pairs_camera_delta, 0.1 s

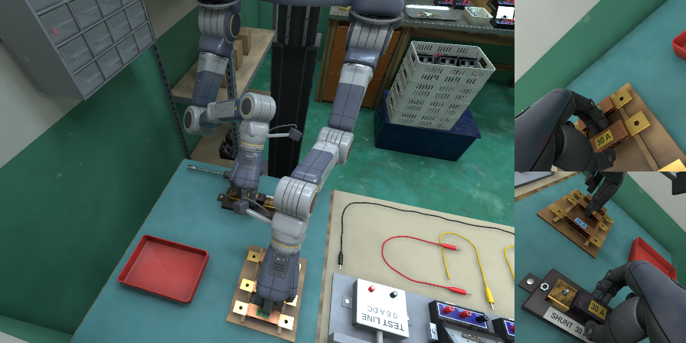R -13 65 707, 0 64 77, -26 74 -62, 29, tips 15 25 124, 24 68 125, 6 69 125, -10 40 66, -22 39 60. L 25 261 563, 0 65 76, 29 -73 62, 26, tips 15 -26 124, 23 -68 125, 6 -67 125, -10 -40 66, -21 -39 59. Base. Camera 633, 0 -64 -77

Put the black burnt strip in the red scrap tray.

R: position x=+0 y=+0 z=+0 grip=-6 thumb thumb_x=+0 thumb_y=+3 thumb_z=+0 index index_x=+0 index_y=-4 index_z=+0 middle middle_x=+0 middle_y=-5 middle_z=+0 ring ring_x=+0 ring_y=+0 ring_z=+0 little little_x=+0 little_y=+0 little_z=+0 | L: position x=+1 y=+0 z=+2 rotation rx=+0.5 ry=+0.1 rz=-0.1 grip=-9 thumb thumb_x=+0 thumb_y=-4 thumb_z=+0 index index_x=+0 index_y=+5 index_z=+0 middle middle_x=+0 middle_y=+5 middle_z=+0 ring ring_x=+0 ring_y=+0 ring_z=-1 little little_x=+0 little_y=+0 little_z=+0
